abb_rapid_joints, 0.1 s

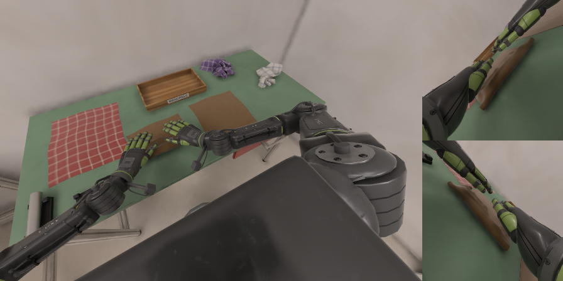R joints 46 50 -85 128 -6 -53 72, 416 -73 862, 35 18 -92, 80 46 39, 30, tips 56 104 74, 27 143 97, 4 154 102, -18 145 97, -40 123 85. L joints 39 51 -77 129 -5 -52 66, 414 81 860, 35 -18 -92, -80 45 -39, 30, tips 56 -104 75, 26 -144 96, 5 -153 102, -18 -145 97, -40 -123 85. Torso joints 435. Base. Head -28 58. Camera 83 -32 1389, 47 -25 -85, -47 -88 0
T_ROB_R: MoveAbsJ [46.0,50.3,-85.2,128.0,-6.3,-52.6,71.8], vmax, fine, tool0;
T_ROB_R: g_MoveTo 29.9;
T_ROB_R: Set_thumb [56.0,103.6,74.3];
T_ROB_R: Set_index [26.5,143.2,96.9];
T_ROB_R: Set_middle [4.5,153.7,101.7];
T_ROB_R: Set_ring [-17.9,144.9,97.3];
T_ROB_R: Set_little [-40.1,122.6,85.4];
T_ROB_L: MoveAbsJ [38.5,51.0,-77.3,128.5,-5.3,-51.7,66.5], vmax, fine, tool0;
T_ROB_L: g_MoveTo 29.6;
T_ROB_L: Set_thumb [55.6,-103.7,74.8];
T_ROB_L: Set_index [26.3,-143.6,96.4];
T_ROB_L: Set_middle [4.6,-153.0,102.1];
T_ROB_L: Set_ring [-18.0,-145.0,97.2];
T_ROB_L: Set_little [-40.0,-123.0,84.9];
Set_torso [434.6];
Set_base [0.0,0.0,0.0];
Set_head [-28.1,58.0];

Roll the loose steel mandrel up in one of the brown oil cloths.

T_ROB_R: MoveAbsJ [39.0,50.5,-83.7,124.7,-18.6,-47.0,77.2], vmax, fine, tool0;
T_ROB_R: g_MoveTo 29.6;
T_ROB_R: Set_thumb [55.0,103.5,74.6];
T_ROB_R: Set_index [26.4,143.3,96.8];
T_ROB_R: Set_middle [4.6,153.0,102.4];
T_ROB_R: Set_ring [-18.0,145.0,97.2];
T_ROB_R: Set_little [-40.1,122.7,85.3];
T_ROB_L: MoveAbsJ [32.1,51.3,-75.8,125.1,-16.3,-44.8,71.3], vmax, fine, tool0;
T_ROB_L: g_MoveTo 29.4;
T_ROB_L: Set_thumb [55.3,-103.8,74.9];
T_ROB_L: Set_index [26.2,-143.6,96.4];
T_ROB_L: Set_middle [4.7,-153.1,102.0];
T_ROB_L: Set_ring [-18.1,-145.1,97.1];
T_ROB_L: Set_little [-39.9,-122.2,85.6];
Set_base [-0.2,-0.2,0.0];
